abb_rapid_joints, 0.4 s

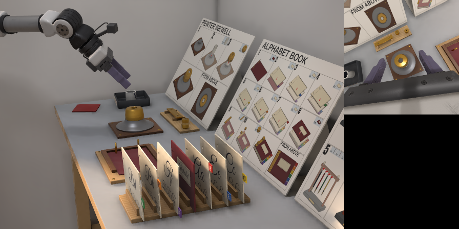R joints -71 90 88 124 110 56 -31, 768 -5 158, 59 -29 -75, -47 -88 -3, 80. Torso joints 631. Base. Camera 32 -1422 556, 51 81 -30, 84 -54 -3
MoveAbsJ [-70.6,90.1,87.8,124.0,110.2,55.6,-30.9], vmax, fine, tool0;
g_MoveTo 79.9;
Set_torso [631.0];
Set_base [0.0,0.0,0.0];

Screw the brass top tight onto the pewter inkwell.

MoveAbsJ [-72.4,88.0,87.4,126.7,115.4,54.8,-36.8], vmax, fine, tool0;
Set_base [0.1,0.0,0.0];
